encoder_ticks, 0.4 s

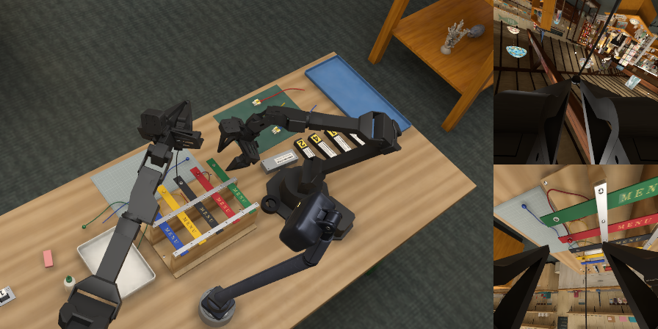R joints 30 -38 137 21 53 -40, 254 -290 987, 28 49 -82, -88 48 -1, 66. L joints 69 24 46 -3 13 21, 300 -145 1305, 37 -92 12, 90 32 -30, 11. Camera -257 546 2343, 27 -52 -81, -76 -63 15
2392,1617,3603,2288,2646,1592,66,2832,2320,2572,2010,2201,2282,11

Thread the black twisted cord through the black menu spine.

2392,1617,3603,2288,2646,1592,66,2832,2305,2622,1999,2167,2294,8
